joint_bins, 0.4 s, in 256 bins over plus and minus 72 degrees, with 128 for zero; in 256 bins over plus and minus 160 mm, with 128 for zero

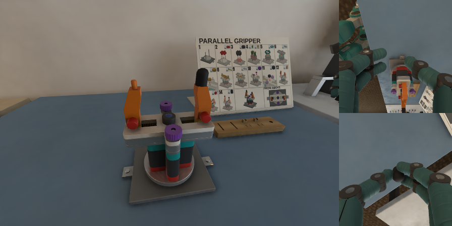R joints 55 91 -52 79 -83 80 -140, 438 -562 119, 1 0 -100, 79 -61 1, 6, tips 0 -11 145, 12 10 146, -12 14 146. L joints 78 97 -58 128 -64 73 45, 343 253 224, 0 -31 -95, 100 -7 2, 26, tips 0 22 145, 12 -21 146, -12 -21 146. Torso joints 473. Base. Head -9 30. Camera 197 -15 249, 85 -14 -51, -16 -99 0

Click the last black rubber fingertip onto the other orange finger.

140 134 135 146 131 145 139 0 128 128 128 128 128 128 128 128 128 128 128 128 128 128 128 128 51 128 128 128 128 128 128 128 128 128 128 128 128 128 128 128
